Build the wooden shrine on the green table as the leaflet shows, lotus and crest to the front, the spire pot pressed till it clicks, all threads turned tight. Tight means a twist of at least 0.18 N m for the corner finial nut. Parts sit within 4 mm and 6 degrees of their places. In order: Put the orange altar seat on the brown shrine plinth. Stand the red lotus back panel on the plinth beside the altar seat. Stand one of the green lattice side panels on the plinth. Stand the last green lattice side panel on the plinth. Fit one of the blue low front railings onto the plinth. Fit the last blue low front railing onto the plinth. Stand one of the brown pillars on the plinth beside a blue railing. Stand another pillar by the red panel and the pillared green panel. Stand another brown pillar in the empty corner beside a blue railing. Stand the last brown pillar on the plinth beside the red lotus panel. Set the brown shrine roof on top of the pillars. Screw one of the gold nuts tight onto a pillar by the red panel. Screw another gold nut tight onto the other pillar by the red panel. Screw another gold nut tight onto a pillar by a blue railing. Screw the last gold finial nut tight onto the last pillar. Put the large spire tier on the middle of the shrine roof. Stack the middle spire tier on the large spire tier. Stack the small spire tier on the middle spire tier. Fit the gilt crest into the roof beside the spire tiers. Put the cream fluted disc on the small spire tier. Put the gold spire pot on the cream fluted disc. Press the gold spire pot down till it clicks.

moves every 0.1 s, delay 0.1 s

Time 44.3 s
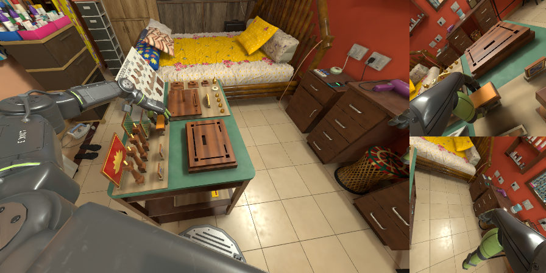C550 R607559298500600500554500584096t515488623i521606624m504606625r487607622l472604602e634545220 L444627379502600501401502483038t515480624i523427625m506427625r490460562l479460556e399557310 E518550

L547486480t501483496i499511498m500508498l500500498
L548487479t501487498i500508499m500506499r500499497l500499498
L548487479t500490499i499507499m500505499l500499498
L548487479501501499500e511490508
L549487479t501487498r499499499l500499499e513489510
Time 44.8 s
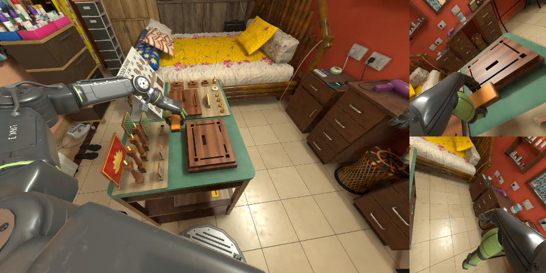C550 R607559298500600500554500584096t515488623i521606624m504606625r487607622l472604602e634545220 L468620370502600500402502483040t515482625i524428626m506427626r491459558l479460552e399552311 E518550

L547488479500500499500t501486497l500499499e517489512
L545488481r499499499
L539493483500500499500t502484497i500508498m500507498r500499499
L530502487t502481496i499510498m500508497r500498499
L520514490t502478495i499511497m499510497
